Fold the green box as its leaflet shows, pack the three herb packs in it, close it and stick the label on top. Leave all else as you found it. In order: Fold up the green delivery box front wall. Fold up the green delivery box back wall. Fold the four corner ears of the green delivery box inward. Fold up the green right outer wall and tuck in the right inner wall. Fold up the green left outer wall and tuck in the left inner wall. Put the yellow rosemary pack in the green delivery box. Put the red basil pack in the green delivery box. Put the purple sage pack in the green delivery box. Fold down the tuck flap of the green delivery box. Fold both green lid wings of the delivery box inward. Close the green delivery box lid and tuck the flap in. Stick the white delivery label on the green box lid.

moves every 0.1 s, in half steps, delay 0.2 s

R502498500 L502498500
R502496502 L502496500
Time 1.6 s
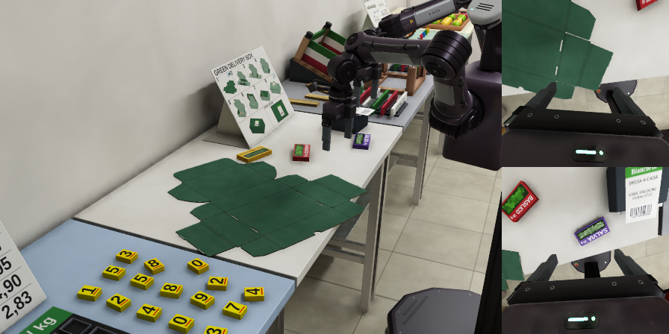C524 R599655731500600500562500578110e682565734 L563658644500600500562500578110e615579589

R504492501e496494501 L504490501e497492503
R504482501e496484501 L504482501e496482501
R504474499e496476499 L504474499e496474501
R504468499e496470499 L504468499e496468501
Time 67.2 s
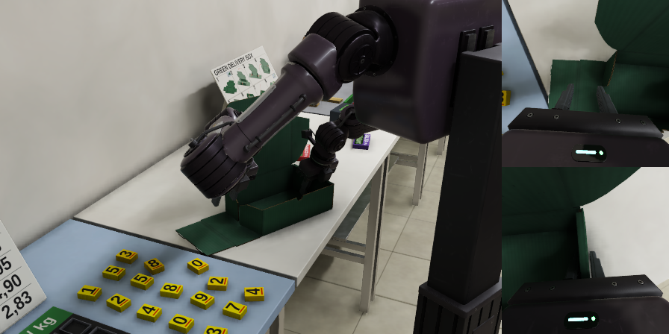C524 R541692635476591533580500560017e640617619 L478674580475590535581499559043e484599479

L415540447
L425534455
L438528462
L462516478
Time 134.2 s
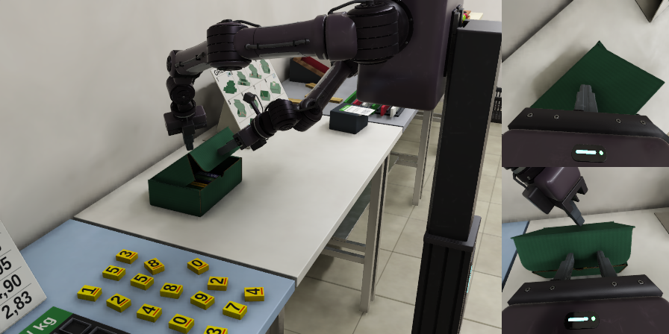C524 R481659636427559535544500590044e576605682 L457662646504593537595486527000e491568560

R495518503 L505504495
R495514503 L505504495
R495512503 L505504497
R492508502
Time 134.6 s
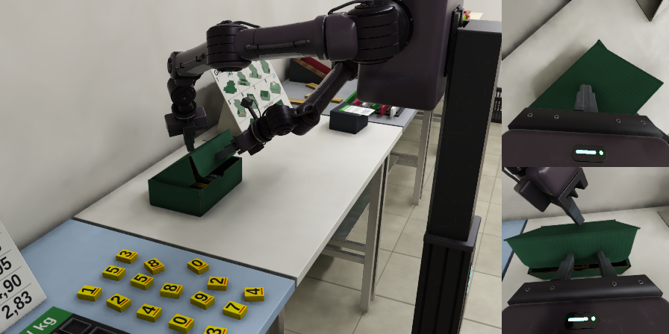C524 R480663637427559535543500590044e576607680 L457663646504593537595486527000e490569560

R494506501 L505504497
hold
hold
hold
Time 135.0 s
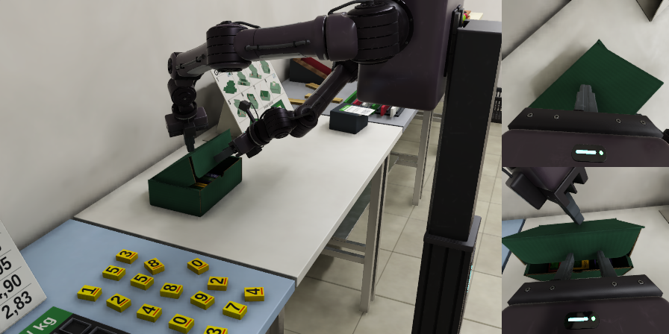C524 R479664638427559535543500590044e577608679 L457663646503593537595486527000e490569560

R502502500 L505504495
R502506500 L507506494
R503510497 L509508494
R505514495 L509510494
R509522494 L511514494
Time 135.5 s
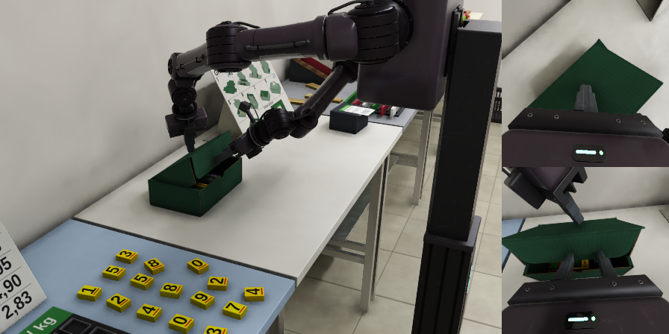C524 R479665638427559535543500590044e577608679 L458664646503593537595486527000e490569559

R509526496 L511516494
R508522498 L511512494
R508514498 L509510494
R507504496 L509512494
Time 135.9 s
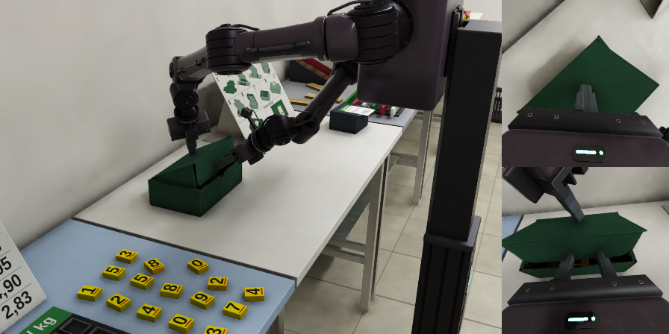C524 R480671637427559535544500590044e577609677 L459666645503593537595486527000e490571559

R510494498 L509514494
R522482499e499488515 L511516494
R537474500e499480523 L511520494
R542468505e504478528 L511522494
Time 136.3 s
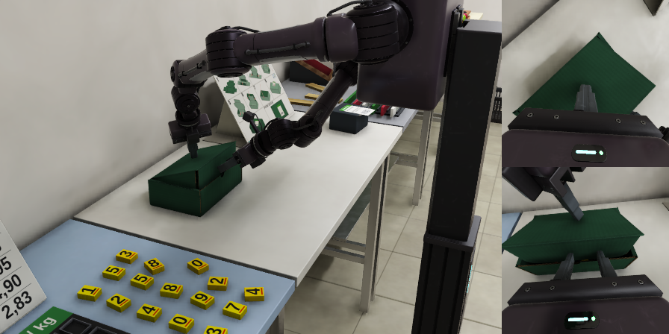C524 R482671637427559535543500590044e577608679 L460668645503593537595486527000e491572558

R539460512e509476531 L509520494
R529456522e516476533 L509520494
R519460529e523480532 L507522494
R511470524
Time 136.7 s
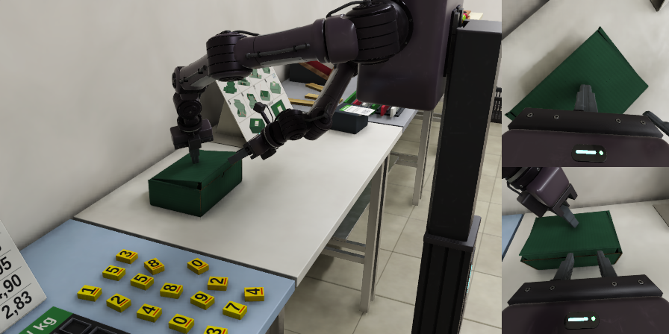C524 R491663639427559535543500590044e578602686 L461672644503593537595486527000e491574559

R505480515 L505504495
R503490505 L505484495
L506462490
L506446470500498500500e481464459
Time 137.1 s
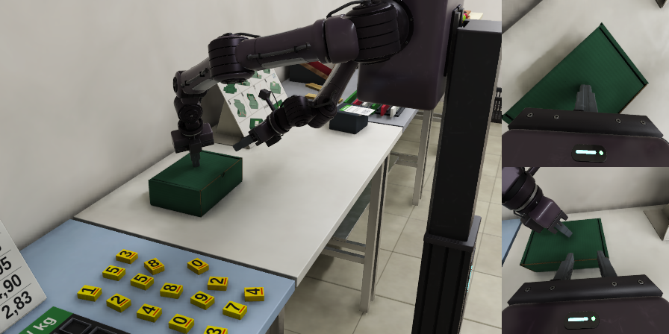C524 R492658644427559535544500590044e581600690 L461674644503593537595486527000e491574558

L508446445
L510448426
L511452422
L509464439
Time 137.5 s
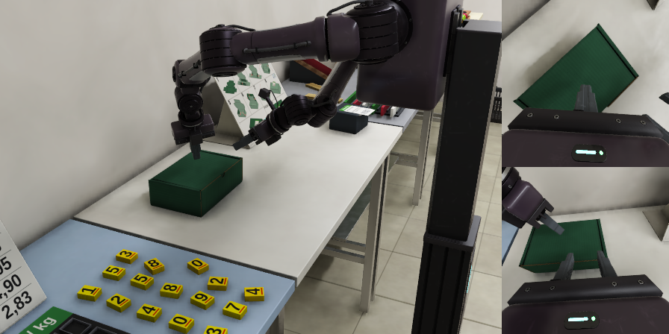C524 R492657644427559535544500590044e581600690 L462663636503593536595486528000e486566544

L506478462
L505490485
L503496497
hold
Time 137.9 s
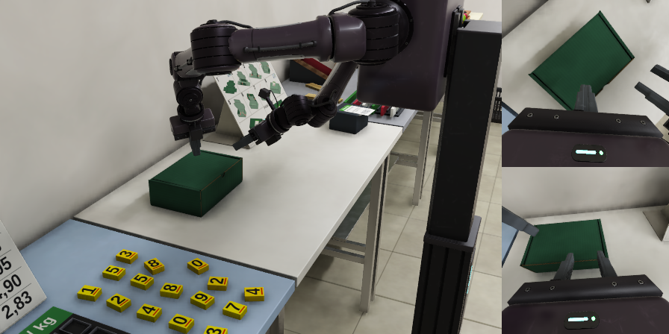C524 R492657643427559535544500590044e581600690 L463657624503593537595486528000e485563533

hold
hold
hold
hold
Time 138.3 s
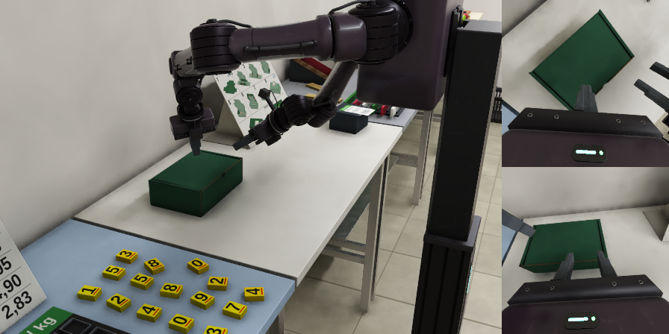C524 R492658644427559535544500590044e581600690 L464657624503593536595486528000e485563533

hold
hold
R517500511504498499496
R537502527509496496500
R560502550517494492500
